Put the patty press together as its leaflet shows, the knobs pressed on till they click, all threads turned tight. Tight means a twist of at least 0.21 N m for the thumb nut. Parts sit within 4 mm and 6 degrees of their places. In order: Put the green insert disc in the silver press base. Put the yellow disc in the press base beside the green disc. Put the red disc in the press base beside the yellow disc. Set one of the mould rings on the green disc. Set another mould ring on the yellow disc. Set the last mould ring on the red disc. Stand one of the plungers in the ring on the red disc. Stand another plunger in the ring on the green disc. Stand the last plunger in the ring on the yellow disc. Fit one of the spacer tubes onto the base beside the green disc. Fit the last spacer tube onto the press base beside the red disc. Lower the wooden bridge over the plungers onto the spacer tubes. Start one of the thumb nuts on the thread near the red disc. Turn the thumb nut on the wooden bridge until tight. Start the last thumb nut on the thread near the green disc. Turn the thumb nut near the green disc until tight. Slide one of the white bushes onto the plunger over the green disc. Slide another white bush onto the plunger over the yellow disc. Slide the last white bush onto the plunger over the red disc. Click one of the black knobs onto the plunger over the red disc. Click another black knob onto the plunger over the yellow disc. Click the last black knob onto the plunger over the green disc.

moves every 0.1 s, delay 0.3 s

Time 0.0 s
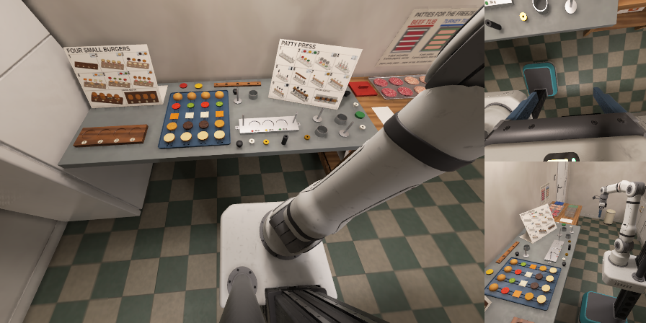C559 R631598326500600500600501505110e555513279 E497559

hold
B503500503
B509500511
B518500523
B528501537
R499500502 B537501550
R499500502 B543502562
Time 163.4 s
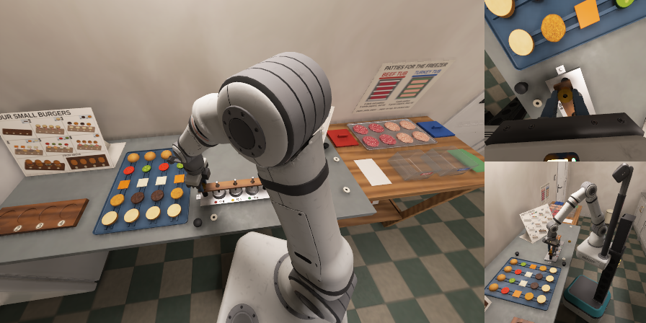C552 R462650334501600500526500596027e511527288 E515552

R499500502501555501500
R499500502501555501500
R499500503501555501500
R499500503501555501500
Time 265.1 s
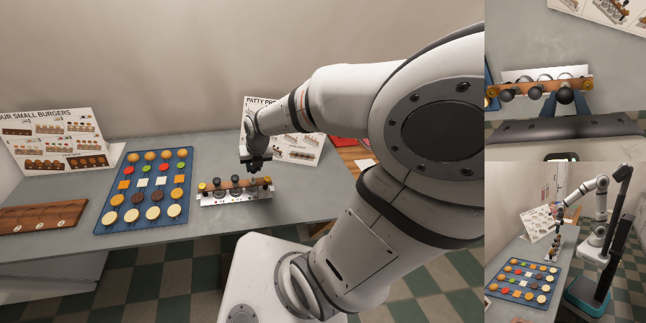C552 R514632342499600506599500513032e541515270 E515552

R500509500
R500505500
hold
hold
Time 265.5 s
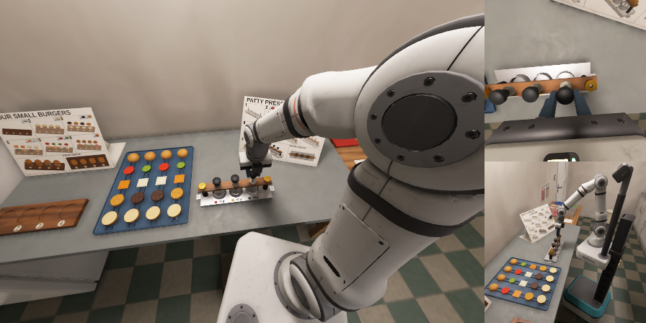C552 R514639340499600506599500513032e540516273 E515552

hold
R500503500
R500507500
R500508500
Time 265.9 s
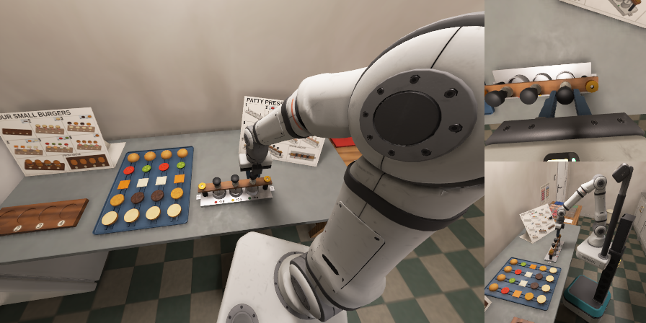C552 R514640340499600506599500513032e539516274 E515552

R500507500
R500508500
R500510500
hold
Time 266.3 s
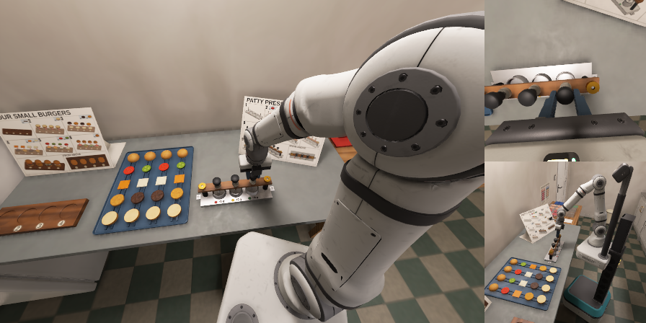C552 R514642340500600506599500513032e539517276 E515552

hold
R500504500
R500499500
R500494500
R500489500
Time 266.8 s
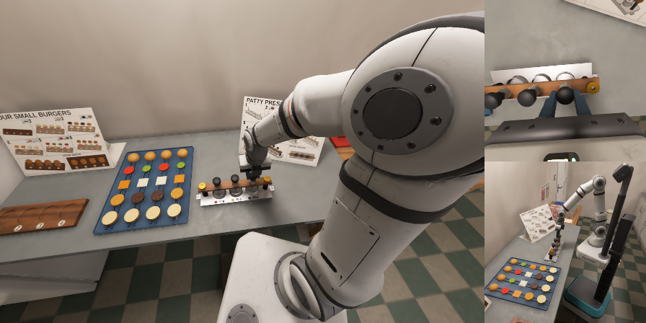C552 R514642340500600506599500513032e538517277 E515552

hold
R500496500
hold
R500499500
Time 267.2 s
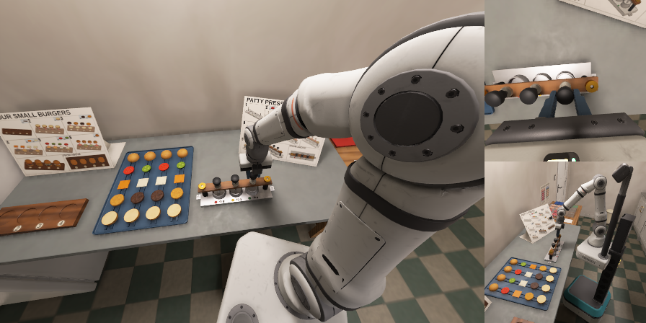C552 R514639340499600506599500513032e539516274 E515552

hold
R500501500
R500504500
R500505500
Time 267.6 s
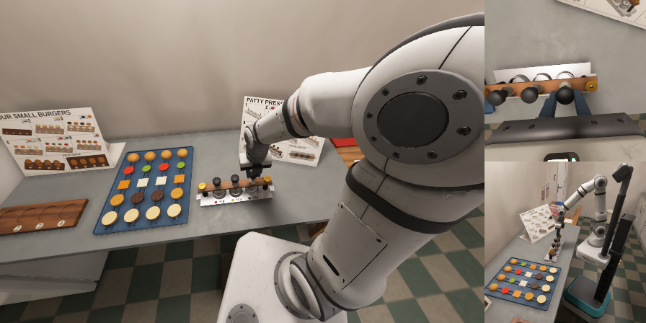C552 R514639340499600506599500513032e539516274 E515552

R500505500
R500504500500500500510
R500503500
hold
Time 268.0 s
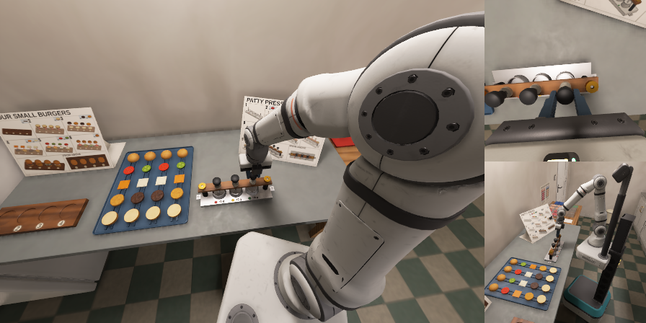C552 R514641340499600506599500513032e539516275 E515552

hold
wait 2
R500492500
R500484498
R501473490
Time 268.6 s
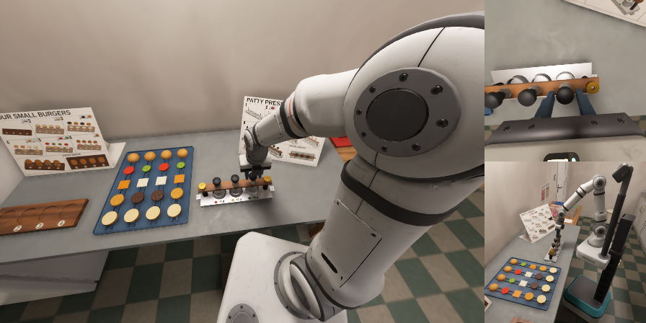C552 R514642340500600506599500513042e539517276 E515552

R502467482
R504464476
R504467474
R503475479
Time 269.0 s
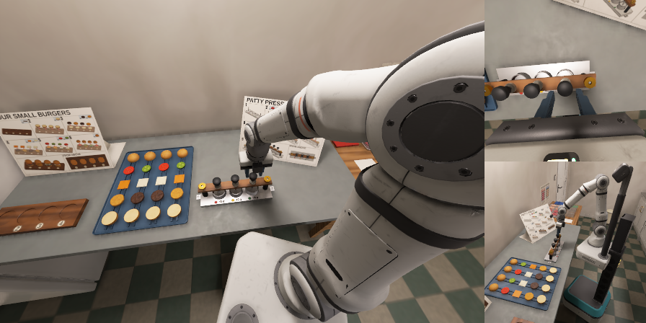C552 R515634337499600506599500513042e541515270 E515552

R502483486
R501492493
hold
hold
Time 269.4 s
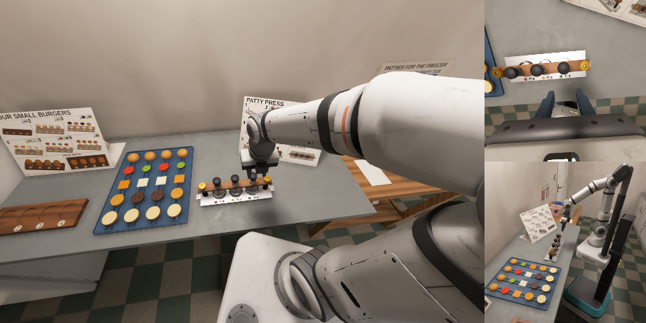C552 R516622329499600506599500513042e547514254 E515552

hold
hold
hold
hold
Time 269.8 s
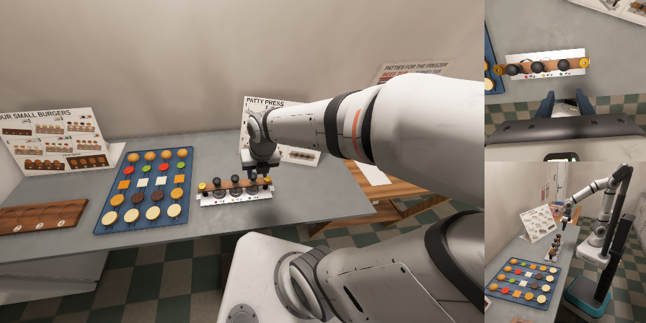C552 R516621327500600506599500513042e548514251 E515552

hold
hold
hold
hold
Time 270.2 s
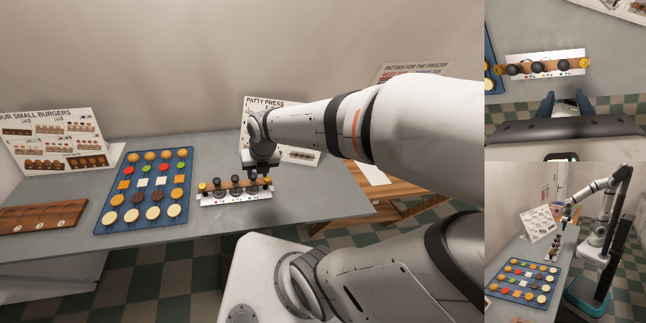C552 R516621327500600506599500513042e548514251 E515552

hold
hold
hold
hold
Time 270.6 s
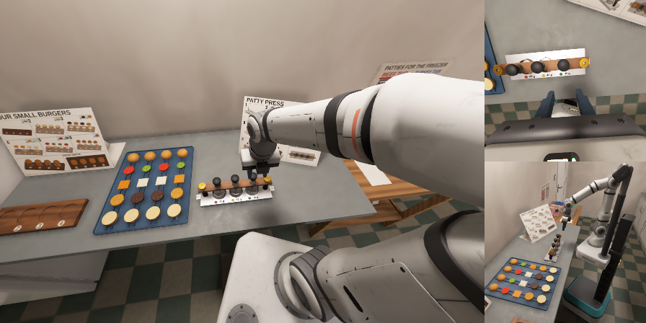C552 R516621327500600506599500513042e548514251 E515552

done
